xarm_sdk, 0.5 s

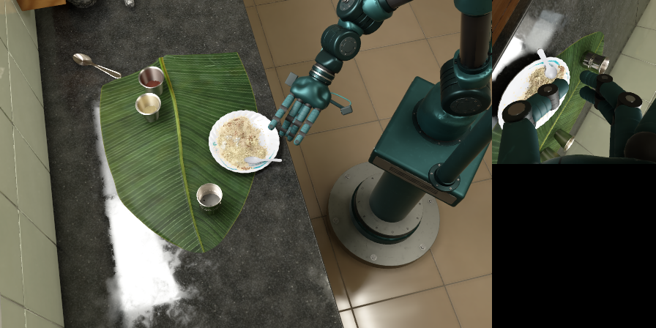R 347 397 1027, 6 79 -61, -10 62 78, 12, tips 0 -16 143, 35 102 130, 12 14 146, -12 14 146, -35 102 129. Camera 123 1014 2195, 21 -37 -90, -85 -52 2
arm.set_servo_cartesian([347.4, 397.4, 1026.6, 128.1, 6.3, -179.1])
arm.set_gripper_position(83)
arm.move_thumb(0.0, -16.2, 143.4)
arm.move_index(34.5, 102.2, 129.5)
arm.move_middle(11.5, 14.3, 145.9)
arm.move_ring(-11.5, 14.3, 145.9)
arm.move_little(-34.5, 102.3, 129.3)

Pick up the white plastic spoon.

arm.set_servo_cartesian([341.1, 402.8, 1004.0, 118.9, 2.7, -185.6])
arm.set_gripper_position(98)
arm.move_thumb(0.0, -17.6, 144.1)
arm.move_index(34.5, 103.3, 128.4)
arm.move_middle(11.5, 15.4, 146.2)
arm.move_ring(-11.5, 15.4, 146.2)
arm.move_little(-34.5, 102.3, 128.4)
